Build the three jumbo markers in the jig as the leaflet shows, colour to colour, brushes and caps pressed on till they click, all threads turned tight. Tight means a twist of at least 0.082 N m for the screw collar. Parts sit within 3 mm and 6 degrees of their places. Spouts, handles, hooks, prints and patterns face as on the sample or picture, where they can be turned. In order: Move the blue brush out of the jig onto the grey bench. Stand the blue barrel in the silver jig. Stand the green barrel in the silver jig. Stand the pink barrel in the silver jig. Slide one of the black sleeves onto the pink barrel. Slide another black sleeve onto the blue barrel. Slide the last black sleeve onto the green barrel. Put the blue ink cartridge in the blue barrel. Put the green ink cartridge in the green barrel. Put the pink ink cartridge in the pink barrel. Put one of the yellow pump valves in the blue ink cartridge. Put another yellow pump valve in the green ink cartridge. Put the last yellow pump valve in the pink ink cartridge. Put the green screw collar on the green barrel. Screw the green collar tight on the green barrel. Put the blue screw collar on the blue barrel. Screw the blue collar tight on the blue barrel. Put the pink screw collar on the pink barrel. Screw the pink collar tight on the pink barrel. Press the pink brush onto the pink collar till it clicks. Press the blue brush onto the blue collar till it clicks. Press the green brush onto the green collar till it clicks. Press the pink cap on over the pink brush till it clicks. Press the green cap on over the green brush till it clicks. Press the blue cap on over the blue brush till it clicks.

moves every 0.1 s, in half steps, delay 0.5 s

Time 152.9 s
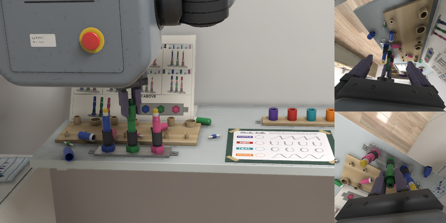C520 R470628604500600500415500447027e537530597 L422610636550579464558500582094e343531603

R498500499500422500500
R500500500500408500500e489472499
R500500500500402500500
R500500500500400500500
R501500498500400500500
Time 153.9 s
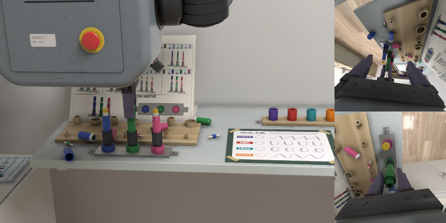C520 R470628604500600500503500400038e534523597 L422610636550579464558500582094e343531603

R500500500500400500500e482472496
R500500500500400500500
R500500500500400500500
R500500500500400500500e481472493
R500500500500400500500
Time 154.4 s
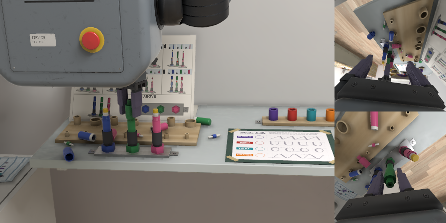C520 R470628604500600500584500446038e530516596 L422610636550579464558500582094e343531603

R500500500500400500500e477472492
R500500500500400500500
R502500501500400500500
R502500501500400500500
R500498500500400500500e491490496
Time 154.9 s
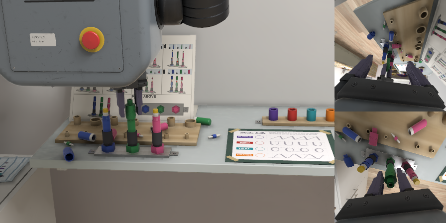C520 R470628604500600500595500530038e525509595 L422610636550579464558500582094e343531603

R500498500498400499500
R500500500498400499500e502502501
R498500499499400502500
R500500500499400502500e504502502
R500500500500400500500
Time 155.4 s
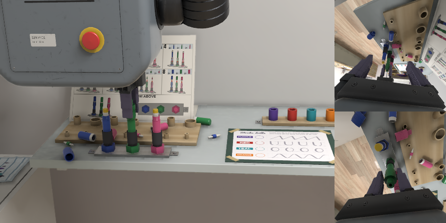C520 R470628604501600500520500598038e519502593 L422610636550579464558500582094e343531603

R500500500500404500500
R500500500500416500500
R500500500500436500483
R500500500500466500500
R500500500500490500500
